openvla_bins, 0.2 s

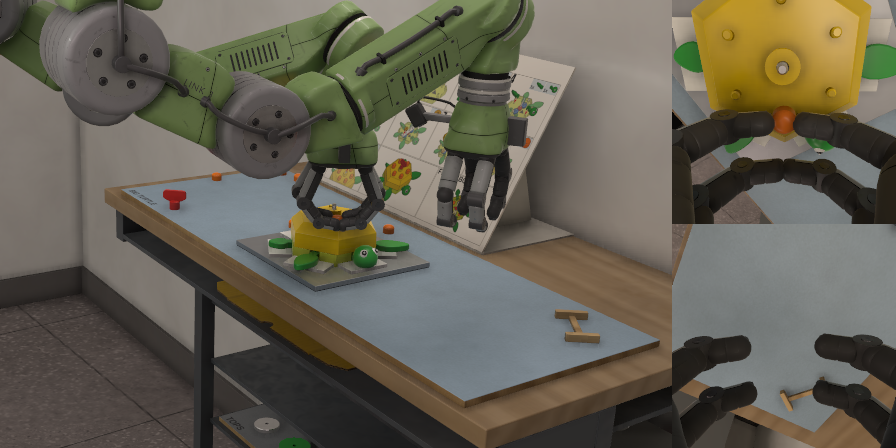R 161 0 1276, -5 95 31, 38 -27 88, 40, tips 19 -28 131, 18 28 131, -18 28 131, -18 -28 131. L 3 6 1430, -4 95 32, 100 2 8, 11, tips 18 13 130, 18 -14 129, -18 -6 129, -18 6 129. Base. Camera 522, 5 -95 -31

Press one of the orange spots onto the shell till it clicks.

128 128 128 128 128 128 81 128 128 128 128 128 128 128 128 128 128 128 128 129 124 127 128 128 128 23 128 132 129 128 122 130 128 124 130 128 132 130 128 128 128
